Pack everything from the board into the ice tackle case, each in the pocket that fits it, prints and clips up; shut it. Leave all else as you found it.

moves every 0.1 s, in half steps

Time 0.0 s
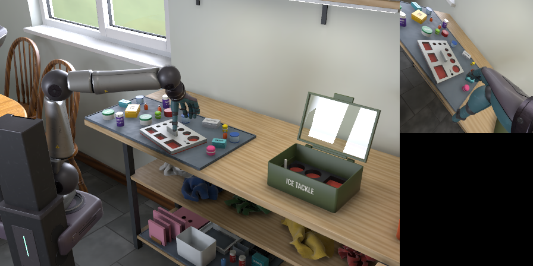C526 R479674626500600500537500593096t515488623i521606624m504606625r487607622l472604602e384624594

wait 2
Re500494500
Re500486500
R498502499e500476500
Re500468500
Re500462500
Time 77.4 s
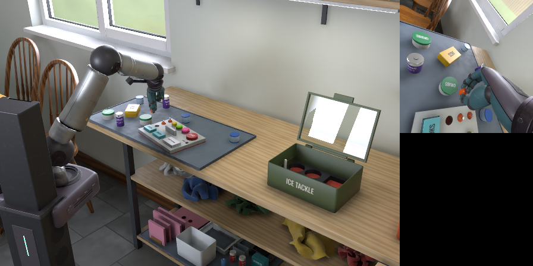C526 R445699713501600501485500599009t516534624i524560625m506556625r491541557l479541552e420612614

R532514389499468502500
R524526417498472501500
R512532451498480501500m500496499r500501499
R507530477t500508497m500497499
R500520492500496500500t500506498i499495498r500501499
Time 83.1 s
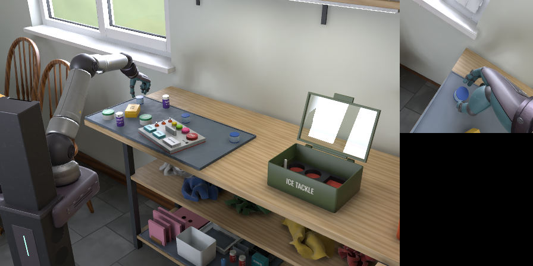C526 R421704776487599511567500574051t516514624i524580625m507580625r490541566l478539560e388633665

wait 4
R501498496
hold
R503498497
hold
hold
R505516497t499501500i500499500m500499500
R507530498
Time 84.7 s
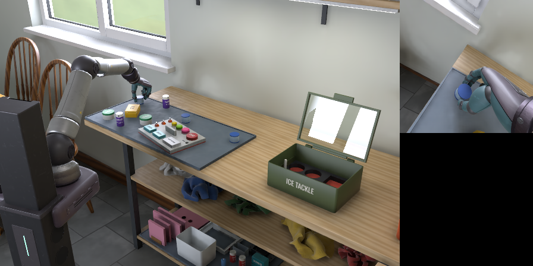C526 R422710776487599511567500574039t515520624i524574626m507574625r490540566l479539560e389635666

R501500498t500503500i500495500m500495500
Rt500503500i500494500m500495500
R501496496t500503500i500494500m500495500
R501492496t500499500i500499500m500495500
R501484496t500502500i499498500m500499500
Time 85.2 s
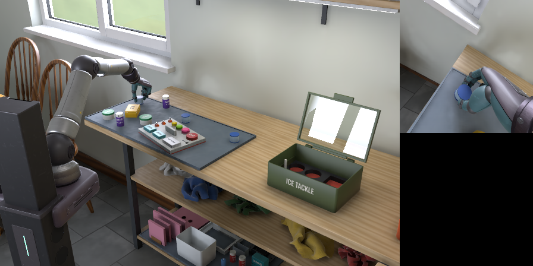C526 R422710776487599511567500574033t515520624i524569626m507567626r490540566l479539560e389635666

R504468495t500508499i499497499m500499499r500501499l500500499
R508448486499500502500t501513497i499494498m500498498r500500497l500500497
R526428453497502503500t501511498
R547418416494502505500t501511498i499493499m499495499r500500497
R566424380494502505500r500500497l501500498
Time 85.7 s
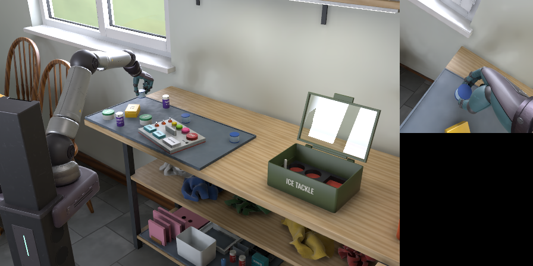C526 R427698768486599510568502573030t515523624i524569626m506568625r490540563l479539557e390628660

R576436360494502505500t501511498i499492499r500500497l501501498
R581450349494502505500t501512498m500495498r500500497l501501498
R582458345494502505500r500500497l500500498
R585462343492502506500l500500498
R585464343492502506500r500501497l500500498
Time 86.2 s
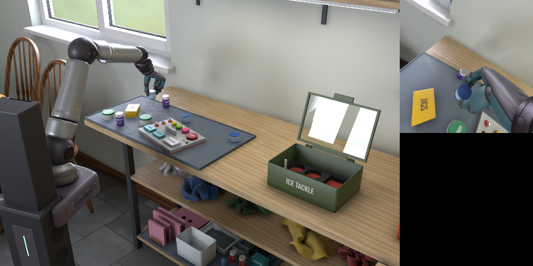C526 R442689741483598507569506572030t515522624i524568626m506567625r491540559l479540554e396611639

R585464343491504508500
R584464345492504506500l500501498
R584464345492504506500
R584464345492502506500r499501499
R585464343491502508500
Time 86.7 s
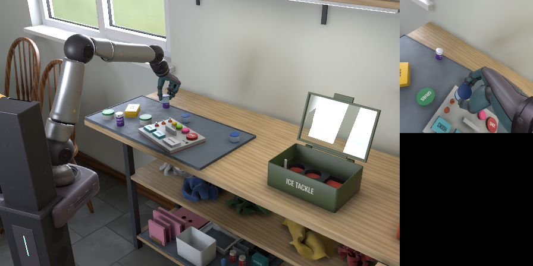C526 R461681705479598502570514570030t515522624i524568626m506567625r490541557l479541551e398603620

R585464343491502508500
R584466345492504506500r500502499l500501500
R581472349493504504500
R576480358494502505500
R568494372494502505500
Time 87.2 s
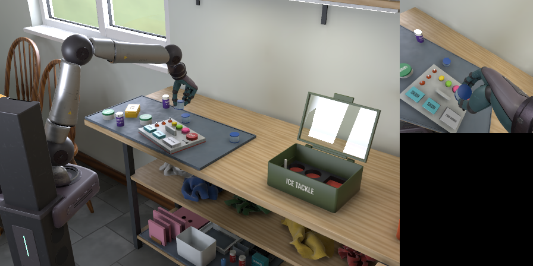C526 R478676674475597498571520568030t515522624i524568626m506567625r490543556l478542551e399601610

R555512397
R539526424495502503500
R524532453
R511530476
hold
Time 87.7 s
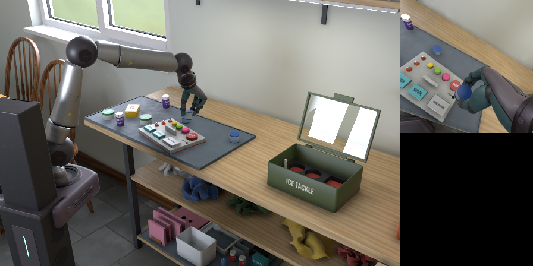C526 R484680661473596496571523566030t515522624i524568626m506567625r490543556l478542551e403602607

R499508498
hold
R499500498
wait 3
R498498499
R496498501
hold
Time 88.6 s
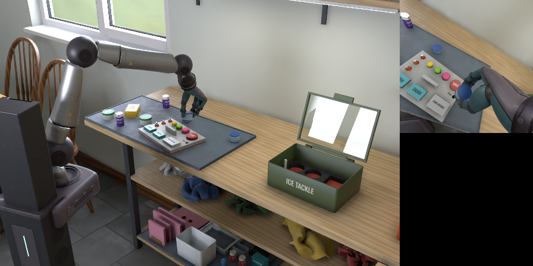C526 R484682661473596496571523566030t515522624i524568626m506567625r490543556l478542551e404602607

hold
hold
hold
R499498498 B500497498
B502489491
B504476482
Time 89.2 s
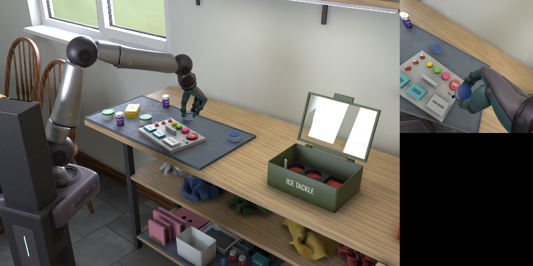C526 R486681660473596496572523566030t515522624i524568626m506567625r490543556l478542551e405602607

B506462472
B506450464
B507442457
B508437453
B508433450
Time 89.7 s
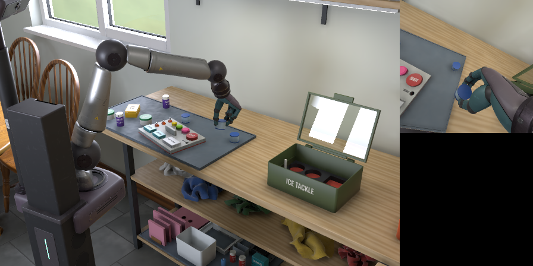C526 R520682637473596499580523556030t515522624i524568626m506567625r490543556l478542551e432602595

B508433450
B507435452
Rt500513497m500496499 B507441456
B506448461
B506459469
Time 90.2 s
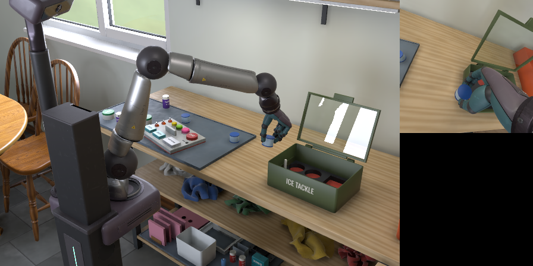C526 R558682601473596504588523542030t514523624i524568626m506568625r490543556l478542551e464602574

B504471478
B503484488
hold
hold
hold
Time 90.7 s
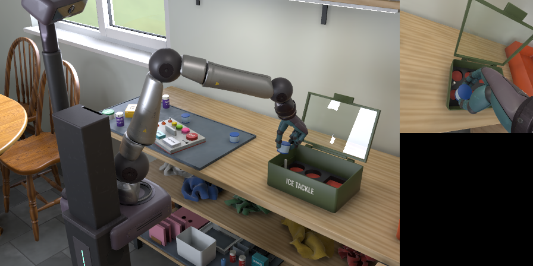C526 R566681592473596505589523538030t514523624i524568626m506568625r490543556l478542551e472602568

hold
hold
hold
Rt502512498i499492498
hold
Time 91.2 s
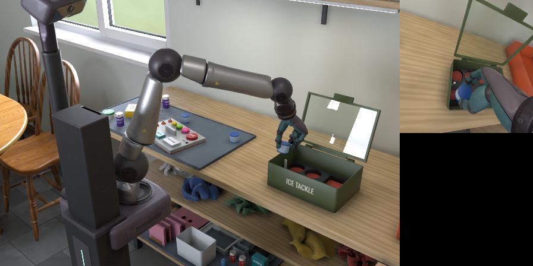C526 R566682592473596505589523538030t514523624i524568626m506568625r490543556l478542551e472602568

hold
R495512503
R494524507
R494530507502498501500
R494526505
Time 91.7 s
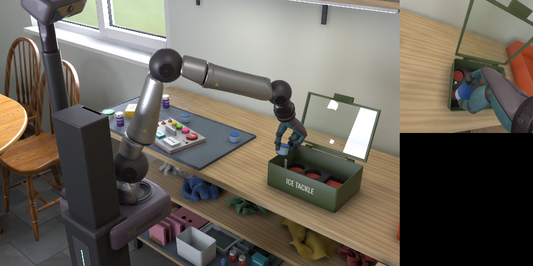C526 R566685593473596505589523538030t515522624i524568626m506568625r490543556l478542551e472602568

R498516501
hold
R498502499
hold
hold
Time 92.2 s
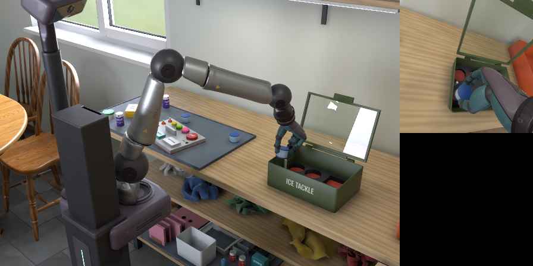C526 R566687593473596506589523539030t515522624i524568626m506568625r490543556l478542551e473603568

R499520496500502500500
R502542492
R502568492
R502580494
R499574498
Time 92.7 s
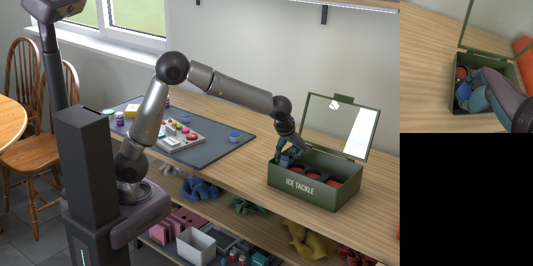C526 R566698592472596506589523538030t515522624i524568626m506568625r490543556l478542551e477604568

R499560498
R498540499
R498524499
R498514499
R498510499
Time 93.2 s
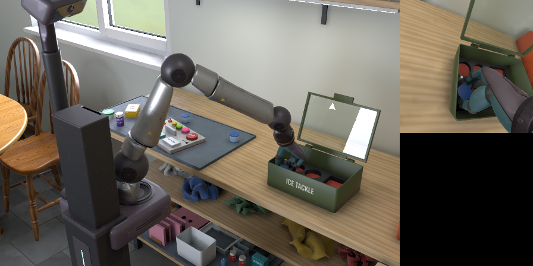C526 R566705592473596506589523538030t515522624i524568626m506568625r490543556l478542551e480606568

R502508501
R505504504
R505504504
R500504500501500498500
R496506499501500496500
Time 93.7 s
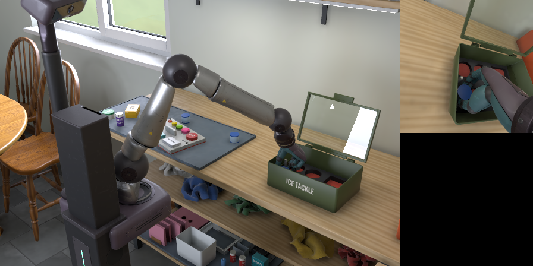C526 R567707592473596506589523538030t514522625i524568626m506567625r490543556l478542551e482607568

R495506496504500493500
R493506496505500491500
R493502496505502491500
Rt503513497
hold
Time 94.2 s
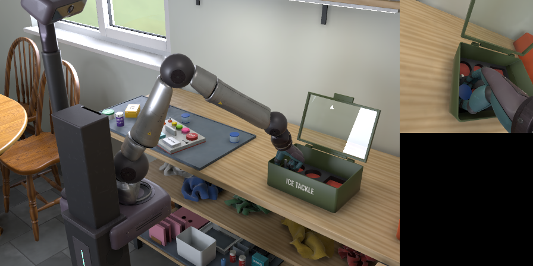C526 R566708592478597508591518538030t515522624i524568626m506567625r490543556l478542551e480606566

hold
hold
R496500499t500506499i500496499m500498500
Rt499500500i500499500m500499500
Rt500498500i500502500m500502500
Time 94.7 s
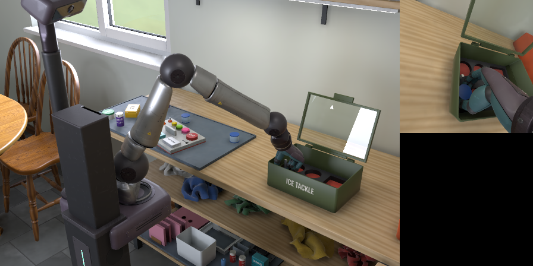C526 R566708592478597508591517538031t516522624i524568626m506568626r490543556l478542551e480606566

R498498499t500496500i500504500m500504500
R498494499t500493500i500510500m500510500r500499502l500499501
R498486499t500494500m500511500r500496503l501498505
R498468499t500498500i500505500m500510500r500499505l500499503
R498448499t500498500i500503500r500499503l501498505
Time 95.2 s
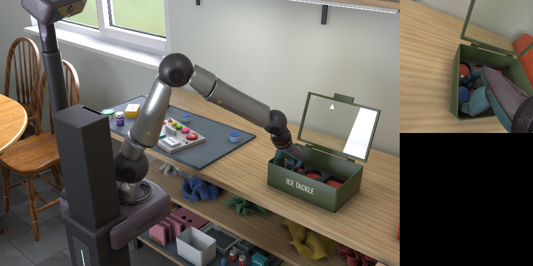C526 R566705592478597508591518538049t515515624i524578626m506580625r490541560l478541555e479605566

R494420507i500502499m500501500r500501505l500499504
R484400518499502498500r500499505
R460400551499504496500
R436414584497506495500r500500502l500500501
R415444615497506495500r500500501l501500501
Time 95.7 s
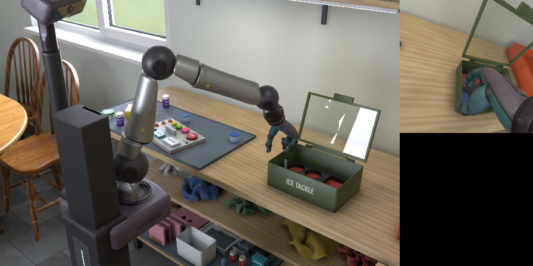C526 R562689599480598508592516536051t515514625i524580625m506580625r490540565l478539558e467600569

R404470631497506495500r500500501
R400490638497506495500
R399502640497506495500
R399506640498506493500
R399508640498508493500
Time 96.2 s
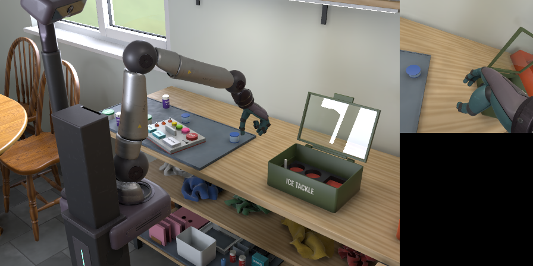C526 R542686627484599506594513532051t515513625i524580625m506580625r490540566l479539559e453597573

R397508639496508493500
R397510641496508493500
R397510641496508493500
R399510642498510493500
R399508640498510493500
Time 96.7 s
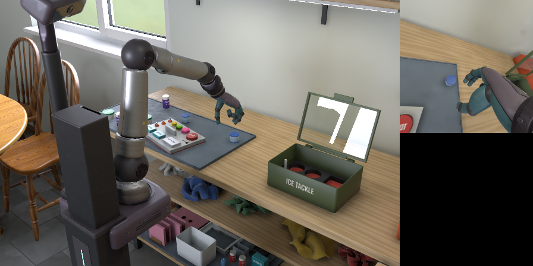C526 R521688656490599504596509526051t515513625i524580625m506580625r490540566l479539559e451598580

R399508640498510493500
R399508640498508493500
R399508640498508493500
R398510637498508493500e504538601
R398510637498506493500
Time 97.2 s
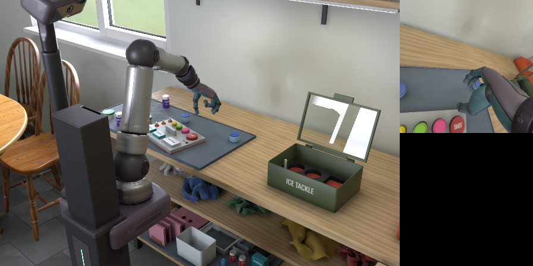C526 R499690689495600502598504519051t515513625i524580625m506580625r490540566l479539559e452603598

R401514636497506495500
R404520632499504496500
R414530619499506496500
R425540601499504496500
R446548572499504496500
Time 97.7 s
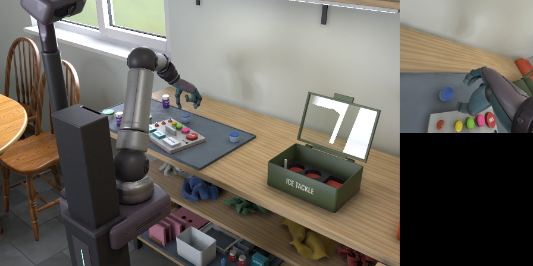C526 R482695712499600500599501516051t515513625i524580625m506580625r490540566l479539559e449615621

R463554548
R481546524501502498500
R491534508
R498520499
hold
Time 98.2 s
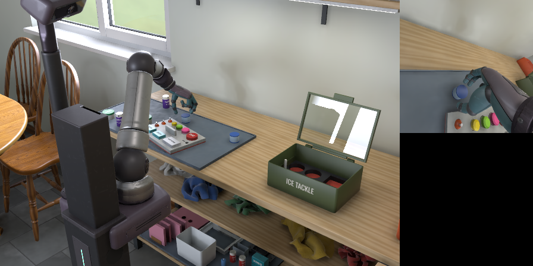C526 R477704719500600500599500515051t515513625i524580625m506580625r490540566l479539559e447622628

hold
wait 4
R503496497
hold
hold
hold
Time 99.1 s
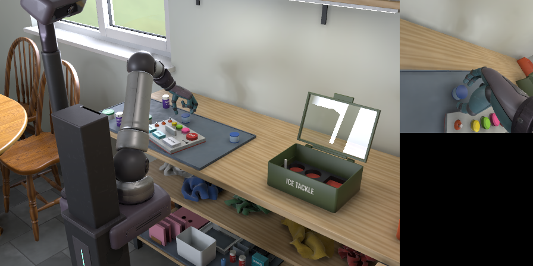C526 R478704719500600500599500515051t515513625i524580625m506580625r490540566l479539559e447622628

hold
R507514496t500503500i500499500m500498500
R512528495t500508499i499496500m500496499r500500498l500500498
R512536495t500502500i500499500m500499500r499500500l500499500
R507528498t500506499i500497500m500497499r500500499l500500499
R502516499t500503500i500496500m500496500r500500501l500500501
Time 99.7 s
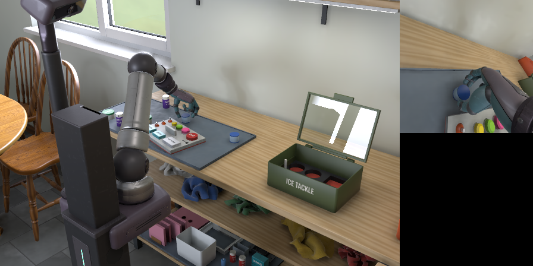C526 R479708719500600500599500515044t515518624i524578625m506577625r490540565l479539559e448623630

R501508498l500500501
Rt500503500i500495500m500496500r500500501
R499502496t500503500i500496500m500496500
Ri500496500m500496500
R501496498t499503500i500496500m500496500
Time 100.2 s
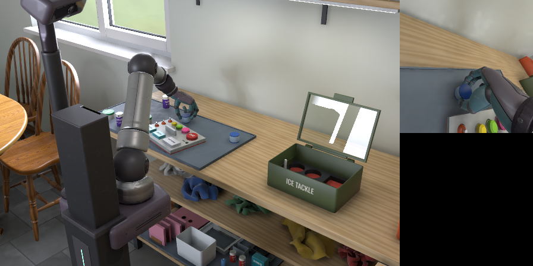C526 R480710719500600500599500515033t516523624i524572625m506571625r490540566l479539560e448624630

R501492498t499498500i500501500m500496500
R501484496m500496500
R502466492t501504500i500498500m500499500
R511446482499502502500t501510498i500495499m500499499r500501498l500501498
R533430451498502501500t501509499i500496500m500501500r500500497l501500497
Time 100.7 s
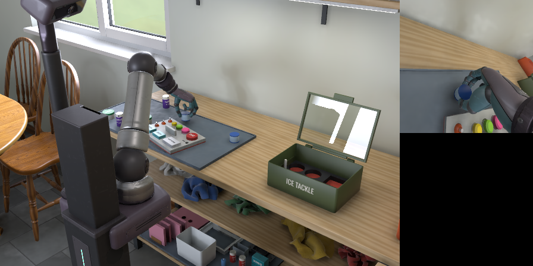C526 R480706718500600500599500515032t515523624i524570625m506569625r490540566l479539559e448622628

R560424415497502503500t500505499m500499499e527440427
R584432383497500503500t501505499m500497499r500500497l501500498e532428403
R598446364497500503500t501506499i499495499r500500497l500500498e531428392
R602460355495502503500l500500498
R603468351494502505500t501508499m500496499r500500497l500501498
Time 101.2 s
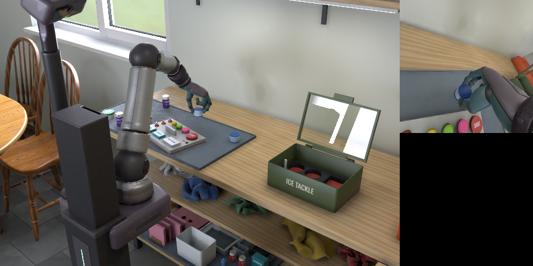C526 R496694696498600498599502514031t515524624i524570626m506569625r490540561l479539555e453608609

R606472349494502505500t501509498i499495499l501501498
R606474349494502505500t501510498r500501497l501501498
R606474349494502505500t501512498i499493499m500495499l500501498
R606472349494502505500
R606472349493502504500r499501498l500501498
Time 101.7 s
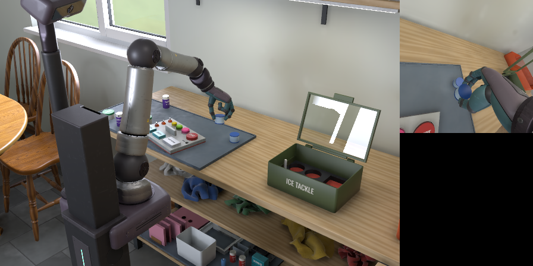C526 R515689668495600494599506512030t516524624i524570626m506569625r491541558l479541552e454600590

R606474349493502504500
R606474349493502504500
R606474349494502505500r500502499
R606474349494502505500
R606474349494502505500
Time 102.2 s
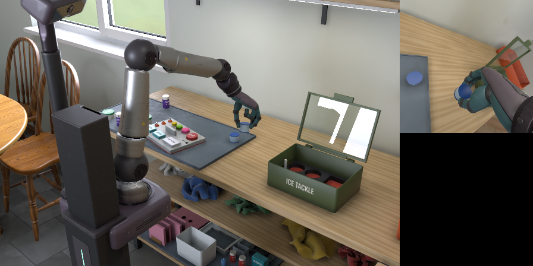C526 R537684637491599490599510511030t516524624i524570626m506569625r490542556l479542551e454598580

R606472349494502505500
R605474351494502505500
R603476351495502503500
R603482353495500503500
R596494361496500501500
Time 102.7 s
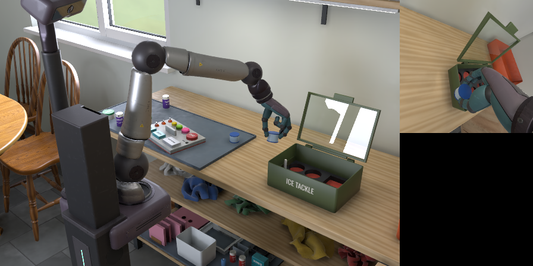C526 R561678604487598486599514509030t516524624i524570626m506569625r490543556l479542551e460599577

R585508377496500501500
R565528404498502501500
R544542434498502501500e549516489
R523544465
R509536484498500499500
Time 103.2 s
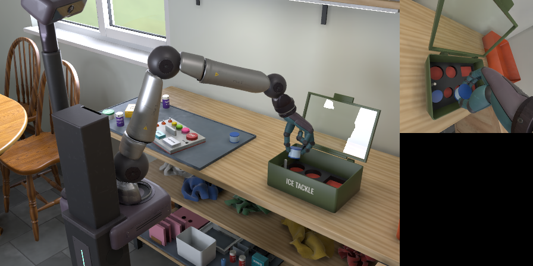C526 R574684585485598484598516508030t516524624i524570626m506569625r490543556l479542551e471602575

R499522496
hold
hold
R498498499
hold
Rt500511497
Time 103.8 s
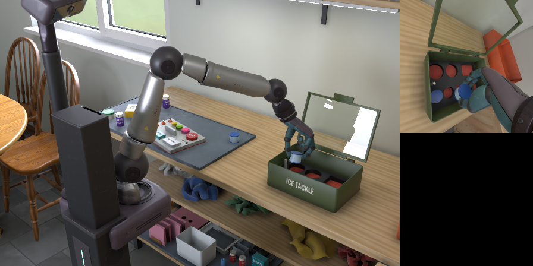C526 R575687584486598484598516508030t516524624i524570626m506569625r490543556l479542551e472602575

hold
hold
R496500499
hold
hold
R498498499
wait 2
R499506498506500502500
